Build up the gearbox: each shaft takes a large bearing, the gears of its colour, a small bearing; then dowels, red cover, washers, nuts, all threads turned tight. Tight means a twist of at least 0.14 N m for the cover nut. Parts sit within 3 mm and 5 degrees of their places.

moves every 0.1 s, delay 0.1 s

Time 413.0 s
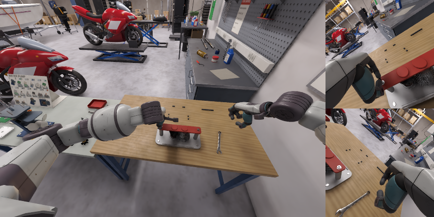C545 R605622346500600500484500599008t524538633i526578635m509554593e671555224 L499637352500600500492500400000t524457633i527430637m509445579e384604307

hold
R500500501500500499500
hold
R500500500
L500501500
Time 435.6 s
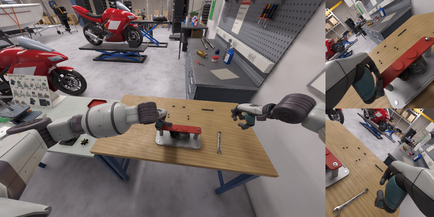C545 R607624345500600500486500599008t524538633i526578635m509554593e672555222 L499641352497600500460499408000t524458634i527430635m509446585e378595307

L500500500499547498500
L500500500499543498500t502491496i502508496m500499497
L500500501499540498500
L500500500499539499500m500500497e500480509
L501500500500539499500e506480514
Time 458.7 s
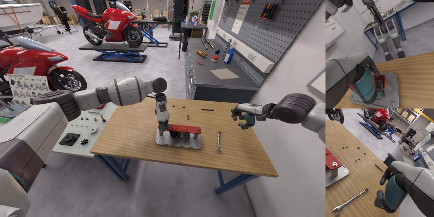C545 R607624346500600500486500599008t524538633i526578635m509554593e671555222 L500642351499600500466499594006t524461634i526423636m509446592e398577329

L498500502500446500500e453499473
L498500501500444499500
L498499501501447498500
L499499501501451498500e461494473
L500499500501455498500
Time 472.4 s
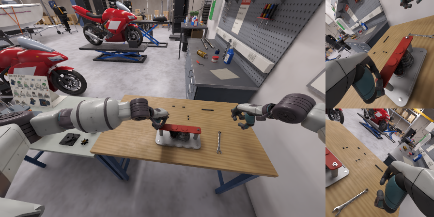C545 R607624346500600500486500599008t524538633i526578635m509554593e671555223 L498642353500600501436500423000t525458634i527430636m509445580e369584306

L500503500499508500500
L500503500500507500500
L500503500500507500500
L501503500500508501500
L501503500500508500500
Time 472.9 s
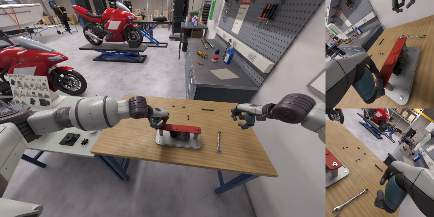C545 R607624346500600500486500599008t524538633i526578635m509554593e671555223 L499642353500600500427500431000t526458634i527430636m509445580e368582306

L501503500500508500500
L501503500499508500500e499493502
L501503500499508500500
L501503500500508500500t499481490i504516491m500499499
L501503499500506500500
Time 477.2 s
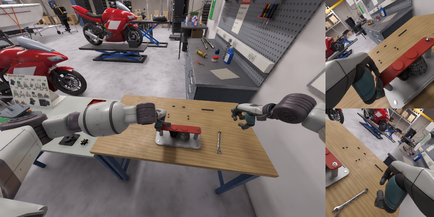C545 R607624345500600500486500599008t524538633i526578635m509554593e671555222 L498642352500600499471499404005t524460633i527423635m508446593e375590308

hold
hold
Lt500496500i500503500
Lt500495500i500505500
hold
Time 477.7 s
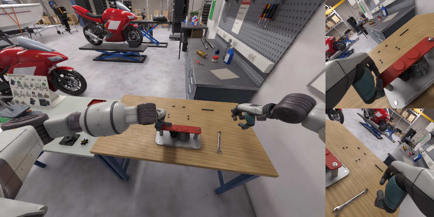C545 R607624345500600500486500599008t524538633i526578635m509554593e671555222 L498642352499600500472500404003t524458633i527425635m508446593e376590309

L500500500t500501500i500505500
Li500505500
Li501505500
Lt500499499i500500499
Lt501494497i501504497m500500498
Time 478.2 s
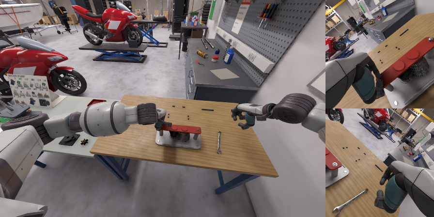C545 R607624345500600500486500599008t524538633i526578635m509554593e671555222 L498642352499600500472500404000t524459634i527431636m508446593e376590309

Lt502488494i502509494m500501496
Lt502485493i503513492
L500501500500502500500t501489496i501510495m500500496
L501502499500505500500t500491496i500508496m500500496
L501503500500507500500t501490496i501510495m500500496
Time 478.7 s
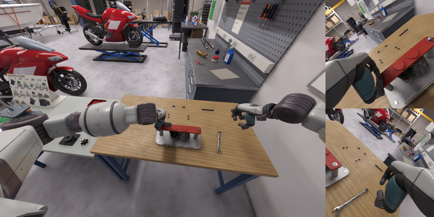C545 R607624345500600500486500599008t524538633i526578635m509554593e672555222 L498642352499600500470500405000t524458633i527430635m508446588e376590309

L500503500500507500500t502488495i503511494m500500496
L500503500500507500500t502486494i503513493m500500496
L501503500500507500500t501485492i502514491m500500496
L501503500500507500500t501484492i501516490m500500497
L501503500500507500500m500499497e495493499
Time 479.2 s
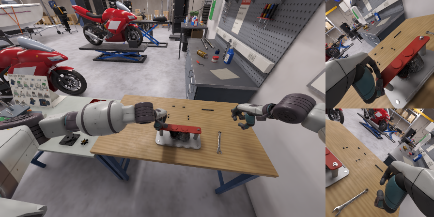C545 R607624345500600500486500599008t524538633i526578635m509554593e672555222 L498642352499600501459500409000t525457633i529430636m508446581e373588308

L501503500500507500500
L501503500500507500500t502484492m500498499
L501503500499508500500
L501503500499508500500
L501503500500508500500
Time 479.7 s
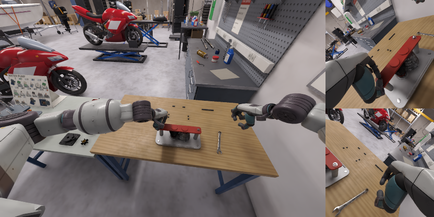C545 R607624346500600500486500599008t524538633i526578635m509554593e672555223 L498642352499600500448500415000t525457633i528430636m508444579e371585307

L501503500500507500500
L501503500500507500500
L501503500500507500500
L501503500500508500500
L501503500500508500500
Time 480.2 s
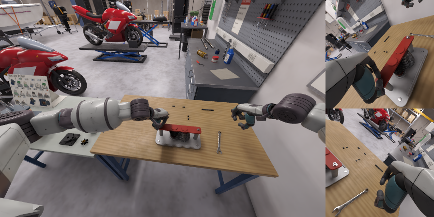C545 R607624346500600500486500599008t524538633i526578635m509554593e672555223 L499642353500600501438500422000t526457633i528430635m508444579e369583307

L501503500500508500500
L501503500500508500500
L501503500500508500500
L501503500500508500500
L501503500499508500500
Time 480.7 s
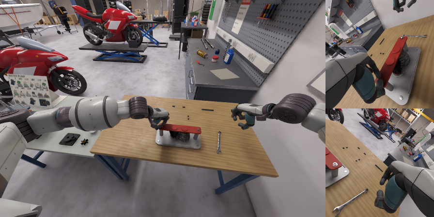C545 R607624346500600500486500599008t524538633i526578635m509554593e672555222 L499642353500600501428500430000t527458633i528430636m508444579e368581306

L501503500499508500500
L502503500500508500500
L502503500500508500500
L501503500500508500500
L501503500500508501500
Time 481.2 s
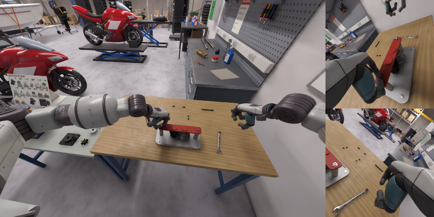C545 R607624346500600500486500599008t524538633i526578635m509554593e672555223 L499642353500600500420500440001t527458634i528430636m508444579e367579306

L501503499500508501500e500493503
L501503499500508500500t498483491m500500499
L501503499500508500500
L501503500500508500500
L501503500499506500500
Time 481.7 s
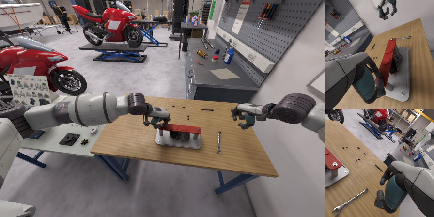C545 R607624346500600500486500599008t524538633i526578635m509554593e672555222 L499642353499600501413500450001t527458634i528430636m508444578e367577307

hold
hold
Li502515491
Lt499492496i501508496
Lt500501500i499500500
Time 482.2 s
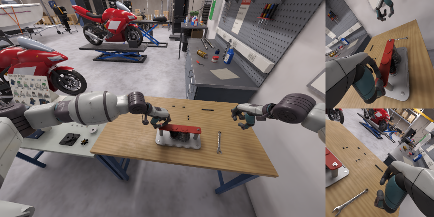C545 R607624346500600500486500599008t524538633i526578635m509554593e672555222 L499642353500600500411500454001t526458634i531430636m508444578e367576308

Li497499500
hold
Lt501501500i500498500
Lt501502500i500498500
Lt500506500i499494500m500500502
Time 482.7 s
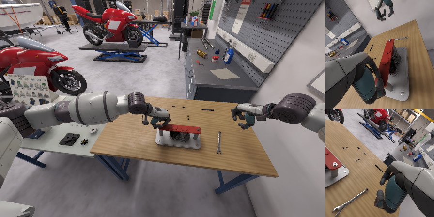C545 R607624345500600500486500599008t524538633i526578635m509554593e672555222 L499642353500600500411500454003t527460634i528428636m508444578e367576308

Lt498510502i498490500m500501507
Lt498506500m500502509
Lt498501499m500501509
Lt499497499m500500507
hold
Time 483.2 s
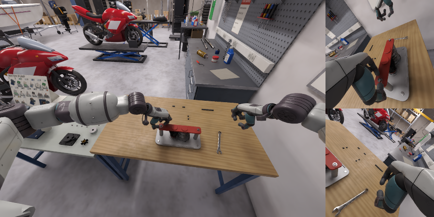C545 R607624346500600500486500599008t524538633i526578635m509554593e671555222 L499643353500600500411500454014t525467633i526418636m508446589e367576308

L500499500m500500503
L500498500
L500497500
hold
hold
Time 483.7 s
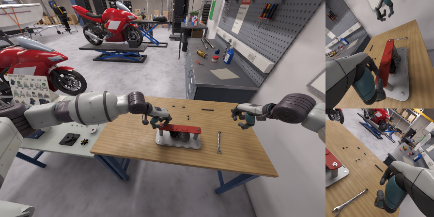C545 R607624346500600500486500599008t524538633i526578635m509554593e671555222 L499642353500600500411500454013t524465634i526418636m508446593e367576308

hold
L497490501
L493481502500499500500
L488477504500492500500
L485483504500485500500
L484487506500481500500
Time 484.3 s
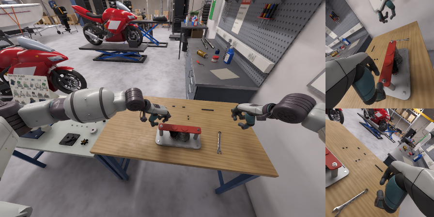C545 R607624346500600500486500599008t524538633i526578635m509554593e671555222 L497636353500600500413500451013t524465634i526418636m508446593e365573306

L482489506500481500500
L481490507500481500500e491495492
L481491507500481500500e492495493
L481491508501480501500e494496494
L481492507501480501500
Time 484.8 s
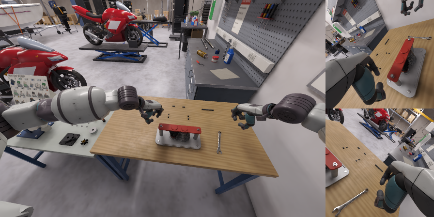C545 R607624345500600500486500599008t524538633i526578635m509554593e671555222 L488630357500600500434500425013t524465634i526418636m508446593e360571302

L480492507500480501500
L480494507500481500500
L480493507500481500500
L480492507500481501500
L480492507500481501500
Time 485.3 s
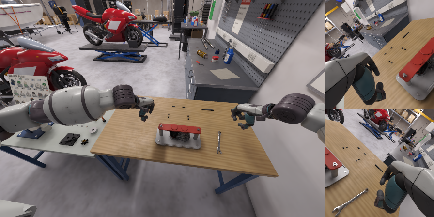C545 R607624346500600500486500599008t524538633i526578635m509554593e671555223 L478626361500600500463500407013t524465634i526418636m508446593e357571299

L481493507500481501500
L480494508500480501500e500497502
L481496507500481501500
L482500507500485501500
L486505505500490501500
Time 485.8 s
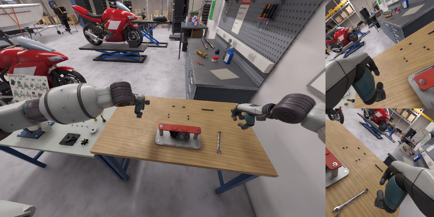C545 R607624346500600500486500599008t524538633i526578635m509554593e671555223 L468623364500600500496500400013t524465634i526418636m508446593e357570299

L491505503
hold
hold
L501500500500500500500
hold
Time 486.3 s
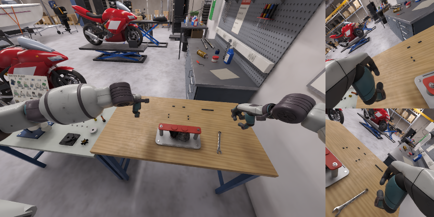C545 R607624346500600500486500599008t524538633i526578635m509554593e672555222 L464624366499600500505500400013t524465634i526418636m508446593e356571298

hold
hold
hold
hold
hold
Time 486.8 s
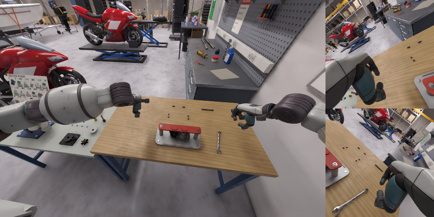C545 R607624346500600500486500599008t524538633i526578635m509554593e671555223 L464624366499600500505500400013t524465634i526418636m508446593e357571298

hold
hold
hold
hold
hold
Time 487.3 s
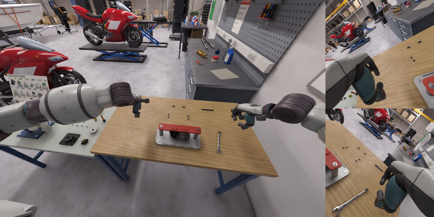C545 R607624346500600500486500599008t524538633i526578635m509554593e671555222 L464624366499600500505500400013t524465634i526418636m508446593e356571298

done
